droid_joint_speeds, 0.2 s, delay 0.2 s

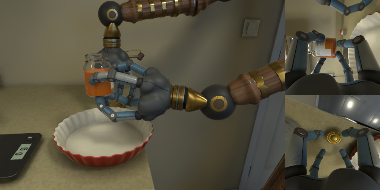R joints 11 25 -21 57 9 -81 -56, 709 -234 955, 0 0 -100, 46 89 0, 86, tips 0 -52 179, 53 0 179, 0 53 178, -52 0 178. L joints -75 10 67 56 -29 31 61, 732 -36 1053, 92 -39 0, -28 -65 -71, 64, tips 0 32 175, 52 7 177, -5 -52 177, -28 1 174. Torso joints 757. Camera 701 475 1229, -13 -93 -35, -99 13 2

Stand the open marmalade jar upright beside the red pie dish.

[-0.05, -0.08, 0.03, 0.66, -0.06, -0.46, 0.31, 0.58, 0.000, 0.021, 0.001, -0.020, 0.000, 0.000, 0.000, -0.012, 0.001, 0.012, 0.000, 0.001, 0.01, 0.00, -0.01, -0.01, -0.01, 0.00, 0.01, 0.75, 0.000, 0.000, 0.000, 0.000, 0.000, 0.000, 0.000, 0.000, 0.000, 0.000, 0.000, 0.000, 0.000]
